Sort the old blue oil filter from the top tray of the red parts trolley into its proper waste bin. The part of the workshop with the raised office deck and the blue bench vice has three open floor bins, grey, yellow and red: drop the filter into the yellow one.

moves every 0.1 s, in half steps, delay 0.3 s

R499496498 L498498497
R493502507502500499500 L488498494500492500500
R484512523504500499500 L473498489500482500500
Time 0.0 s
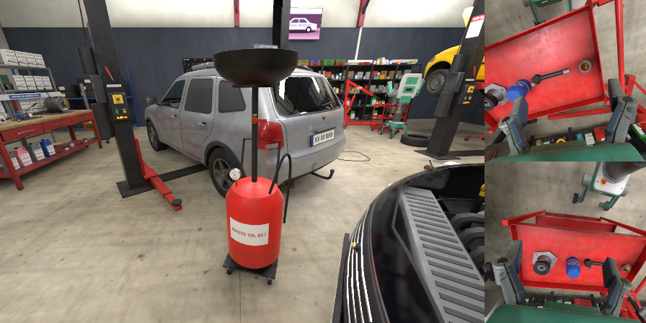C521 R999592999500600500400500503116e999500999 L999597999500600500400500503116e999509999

R474522543507500500500 L460496484499472498500
R466532560509502499500 L452498480499466498500
R461538571512502499500 L449498479499464498500
R458540576513500501500e454520574 L449498479499464498500
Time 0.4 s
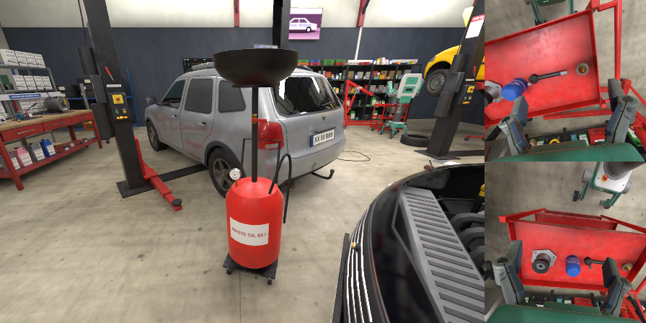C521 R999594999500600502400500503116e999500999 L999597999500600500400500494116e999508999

R456542577514500500500e454526574 L452496480500464500500
R459546577516502499500 L452496480500464500500
R460548576514502500500 L450498481499462498500
R462550575514500500500 L449498479497462499500
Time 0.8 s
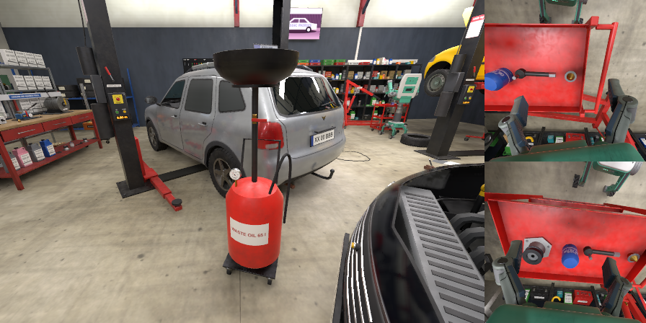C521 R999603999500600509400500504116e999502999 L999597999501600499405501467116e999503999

R467556569513500501500 L451498478497464499500
R478564559 L452498480500464500500
R489564544e476554556 L452498480500464500500
R496556529e486546544 L452496480499464498500
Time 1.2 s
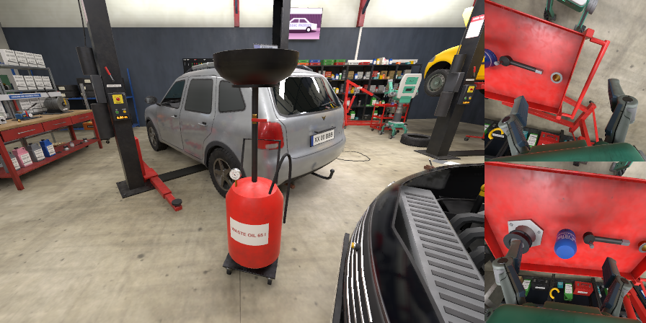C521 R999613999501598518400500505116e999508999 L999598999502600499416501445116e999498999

R500536514e492530527 L464496483499474498500
Re496514512 L483496490
R501498497502500499500 L497498495
hold
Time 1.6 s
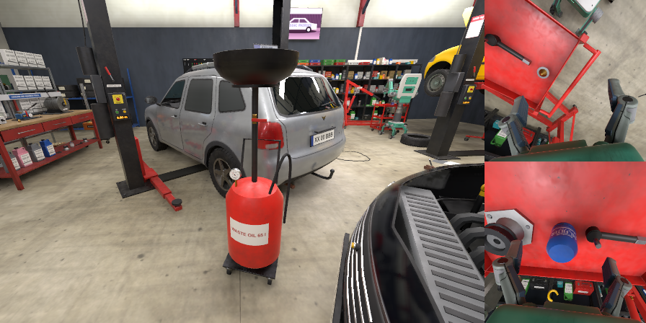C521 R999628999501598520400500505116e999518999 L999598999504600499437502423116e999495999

hold
hold
hold
R499494496 L499494496
hold
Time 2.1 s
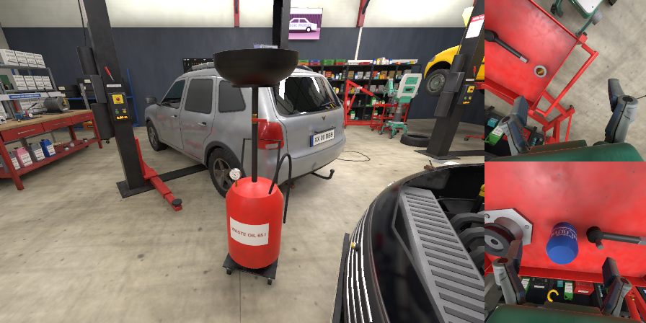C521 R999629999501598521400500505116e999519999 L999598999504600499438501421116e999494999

hold
L499498498
hold
R498502501 L493498497500496500500
R498522508 L478496489500482500500
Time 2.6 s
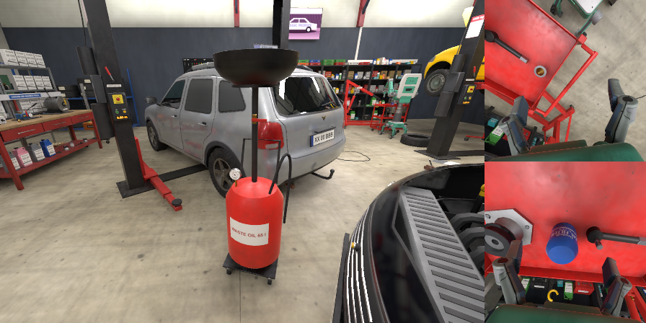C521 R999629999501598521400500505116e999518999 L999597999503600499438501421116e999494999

R501542516 L460498481500468500500
R502556520 L452498480499464498500e485492486
R500558522 L450498481499464498500e482494488
R499552520 L450498481497464499500
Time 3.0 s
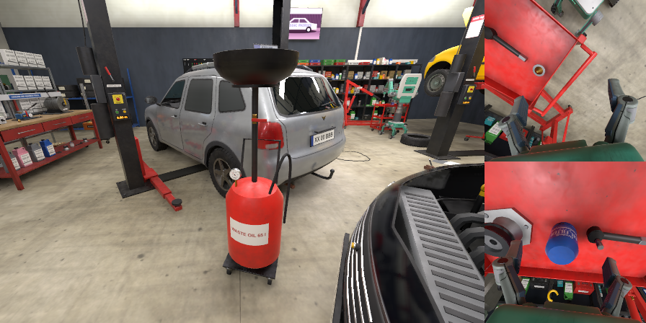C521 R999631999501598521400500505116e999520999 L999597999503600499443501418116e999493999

R500540514 L451498478498464501500
R501524504 L454498479500464500500
L454498479500464500500
R499494498 L457496481499468498500
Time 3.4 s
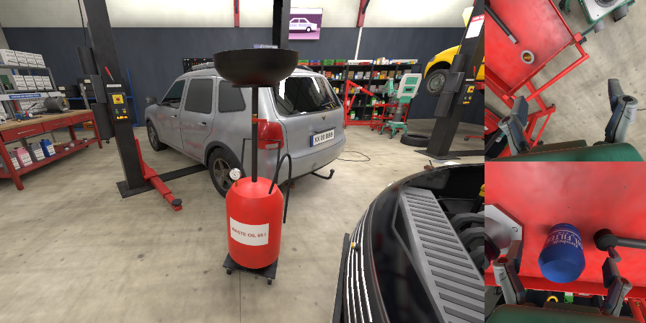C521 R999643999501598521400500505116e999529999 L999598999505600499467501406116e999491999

L465498485500474500500
L482498491498486501500
L494498495498496501500
hold
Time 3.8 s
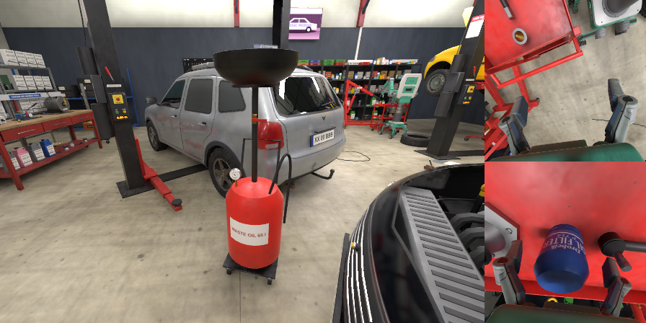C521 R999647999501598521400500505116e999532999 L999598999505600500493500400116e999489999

hold
R501496497500500500460
R501496497500500500460 L502496499
R501498497500500500460
R501498497500500500460
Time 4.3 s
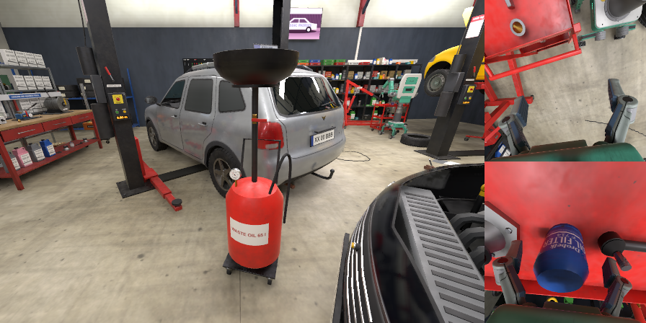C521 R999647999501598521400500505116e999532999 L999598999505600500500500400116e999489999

R502498499500500500460
R500496500501500502460
R499496498501500502490
R499496498500500500490
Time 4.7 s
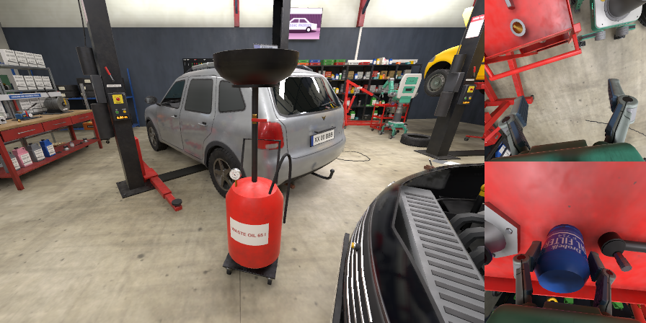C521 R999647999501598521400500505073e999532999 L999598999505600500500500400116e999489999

R501496497500500500490
hold
hold
hold
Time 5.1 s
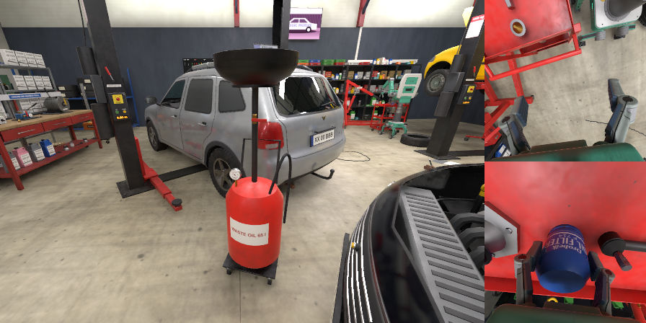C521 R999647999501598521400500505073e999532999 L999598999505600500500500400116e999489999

hold
R499478498e513498498 L502494506505510504500
R499456498e519486489 L506490515507520507500
R502430499e521472481 L511488519510526510500
R499414496e519464475 L510488522511530512500
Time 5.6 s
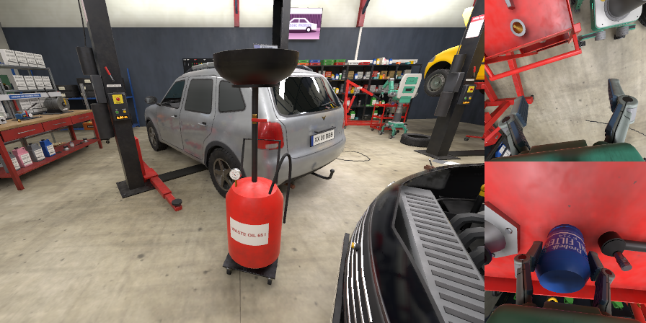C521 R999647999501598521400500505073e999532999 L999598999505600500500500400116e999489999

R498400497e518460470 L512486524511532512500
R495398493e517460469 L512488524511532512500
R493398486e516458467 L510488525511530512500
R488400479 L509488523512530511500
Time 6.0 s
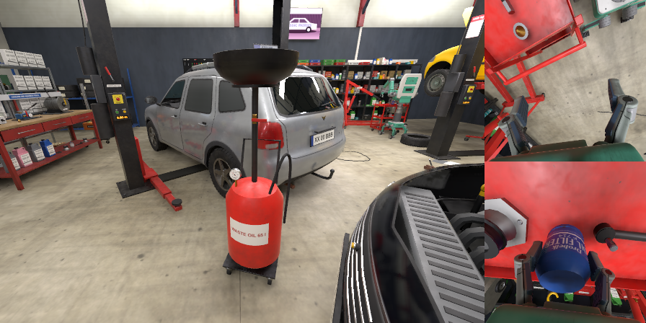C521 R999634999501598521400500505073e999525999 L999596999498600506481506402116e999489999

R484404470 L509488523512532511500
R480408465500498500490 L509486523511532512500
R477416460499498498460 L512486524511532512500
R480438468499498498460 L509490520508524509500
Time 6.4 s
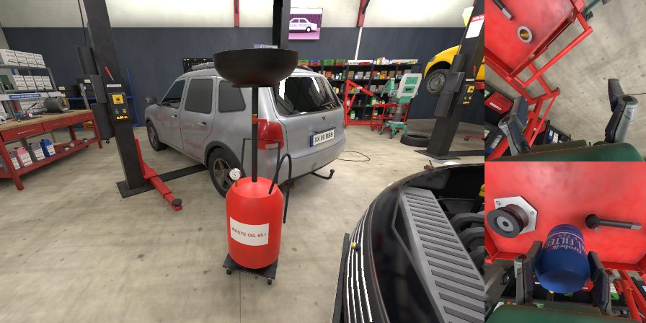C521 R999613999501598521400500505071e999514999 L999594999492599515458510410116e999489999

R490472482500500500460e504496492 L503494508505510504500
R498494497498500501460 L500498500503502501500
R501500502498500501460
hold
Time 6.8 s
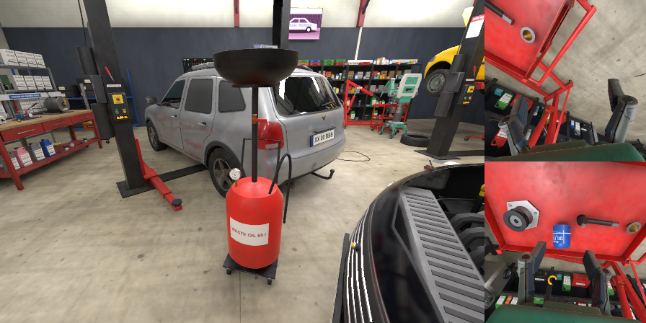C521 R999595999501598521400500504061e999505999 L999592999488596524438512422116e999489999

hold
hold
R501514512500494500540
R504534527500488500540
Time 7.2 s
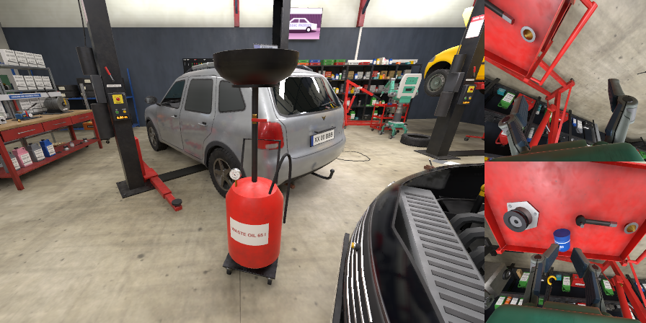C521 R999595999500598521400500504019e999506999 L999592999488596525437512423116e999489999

R505556543500482500540
R506568554502478499540
R506578557502474499540
R506582557502472499540e506582561
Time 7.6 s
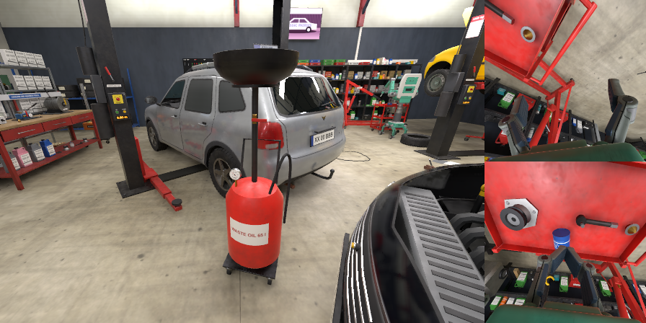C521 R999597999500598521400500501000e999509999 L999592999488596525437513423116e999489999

R502586552501480502540
R500586546501492502537
R495574535
R493554522
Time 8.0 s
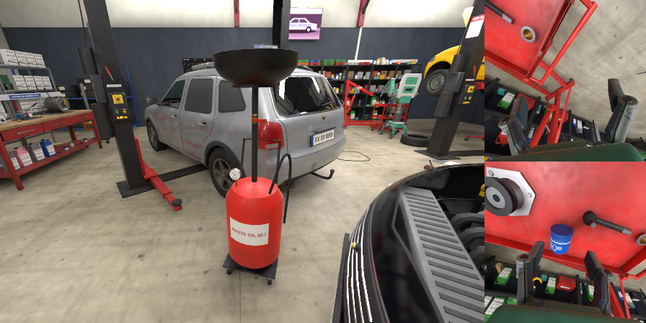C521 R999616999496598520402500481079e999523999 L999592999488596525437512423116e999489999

R494528509
hold
hold
R501496497502500499500
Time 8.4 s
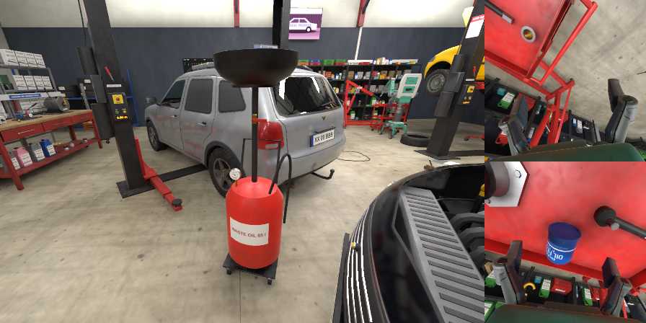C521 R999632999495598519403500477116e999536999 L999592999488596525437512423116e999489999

hold
R499500498
R497518507
R499540516
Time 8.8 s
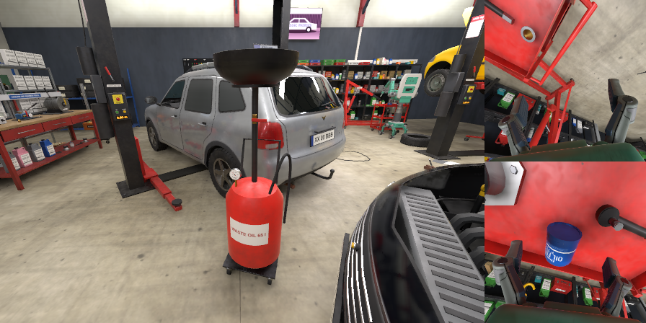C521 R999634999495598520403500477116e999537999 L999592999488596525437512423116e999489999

R498556521
R496558522e487564524
R496552519
R499540516
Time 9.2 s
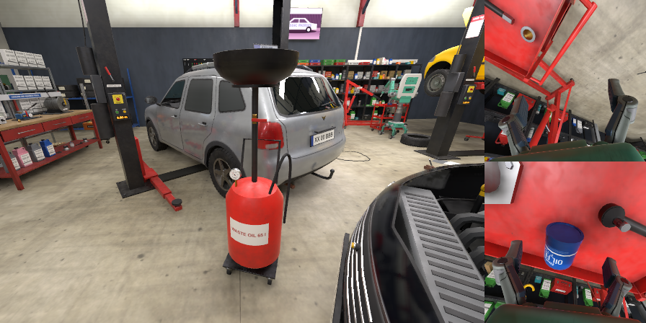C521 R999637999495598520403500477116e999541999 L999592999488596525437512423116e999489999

R497520507
hold
R499496498
hold
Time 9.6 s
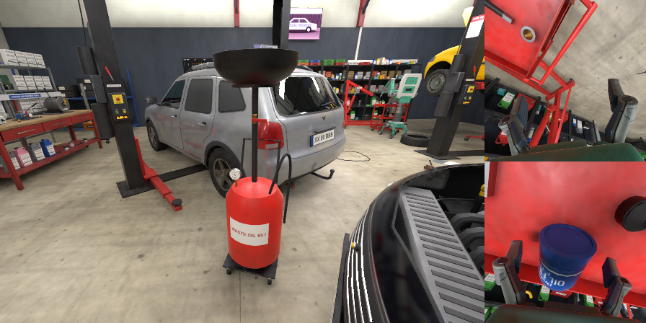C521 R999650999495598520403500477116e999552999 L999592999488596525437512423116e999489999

R501496497500500500460
R501496497500500500460
R501496497500500500460
hold
R499496498500500500460
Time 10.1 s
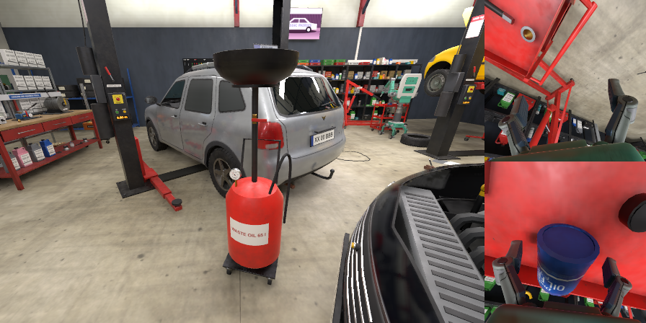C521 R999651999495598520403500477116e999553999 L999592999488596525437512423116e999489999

R499496498500500500460
R498496497500500500460
R499498498502500499490
R499498498502498499490
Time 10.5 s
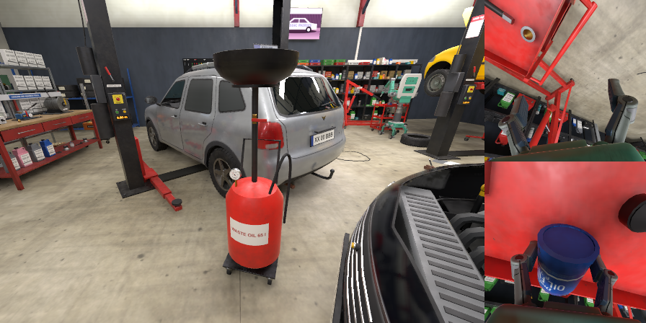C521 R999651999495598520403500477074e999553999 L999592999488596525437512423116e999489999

R501498497500498500490
hold
hold
hold
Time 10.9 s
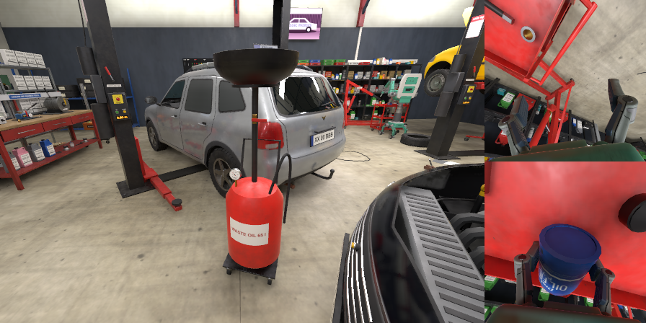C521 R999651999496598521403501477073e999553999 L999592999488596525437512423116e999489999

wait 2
R501476497 L503494505502508503500
R501454497 L505492511506516505500
R500424500 L507490514508522509500
R498406497 L509488516508524509500
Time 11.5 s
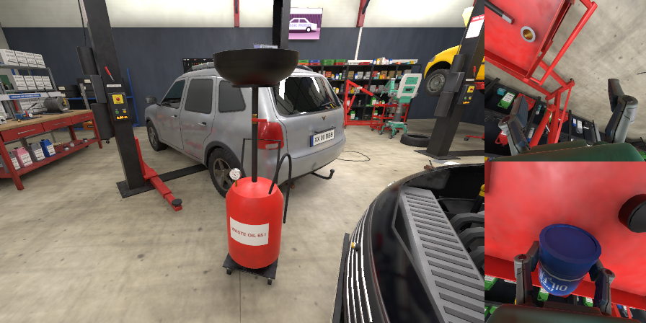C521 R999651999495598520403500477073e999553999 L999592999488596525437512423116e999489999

R499394491e514450481 L508488519508524509500
R497394482500502500500e516448477 L508490519510526510500
R499398471500504500500e514442471 L509490520510526510500
R496402456500508500500e512436465 L508488519510526510500
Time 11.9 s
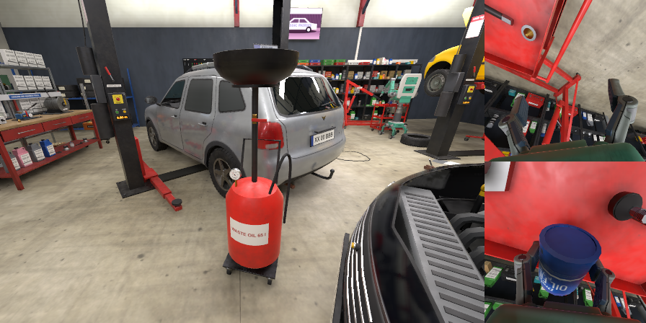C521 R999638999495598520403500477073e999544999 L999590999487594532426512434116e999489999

R494410443500514500500 L508488519508526509500
R495416433500518500500 L508488519508526509500
R495422426500518500500 L508488519510526510500
R495426423498518501500 L509488520511526509500
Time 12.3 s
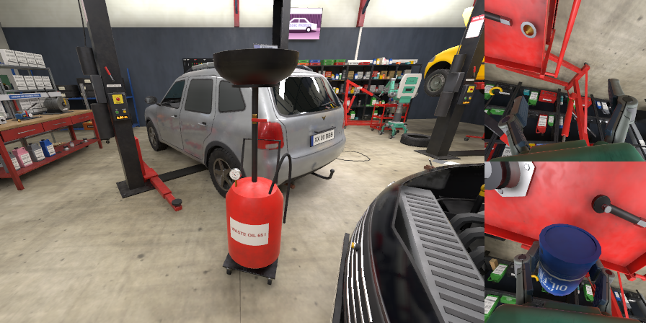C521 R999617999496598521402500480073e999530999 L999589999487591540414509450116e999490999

R495430423497516499500 L510488518511526509500
R495434426497516499500e506450449 L508490519508524509500
R494444439500514500500e506462457 L507490517508522509500
R497456453500510500500 L505492514507518507500
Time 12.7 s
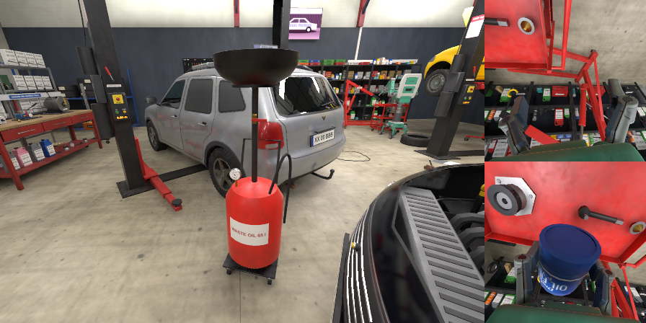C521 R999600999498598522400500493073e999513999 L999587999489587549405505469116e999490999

R498476472 L503494505
R498488490500502500500
R499496498 L499498498500500500500
hold
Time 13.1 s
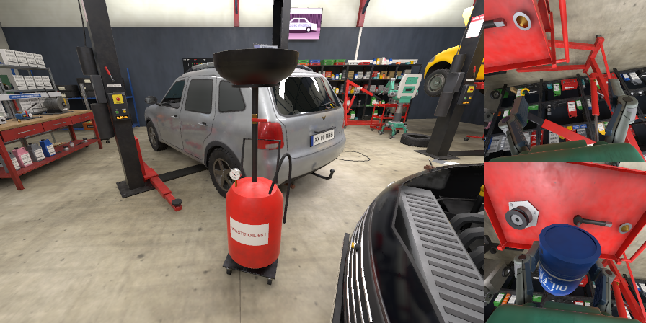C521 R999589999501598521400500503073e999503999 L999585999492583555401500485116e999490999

hold
B500504500
B499511500
B499519500
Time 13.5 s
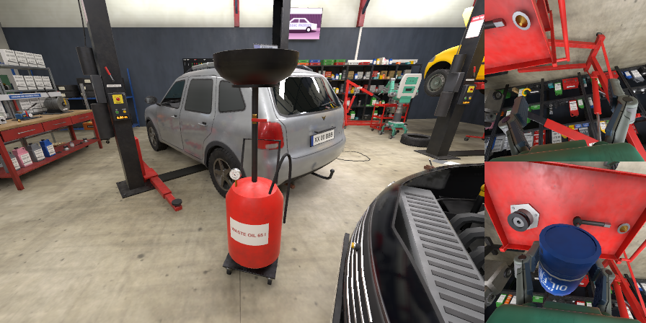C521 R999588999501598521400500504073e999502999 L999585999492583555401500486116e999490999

B499527500
B499535500
B498542500
B497547500
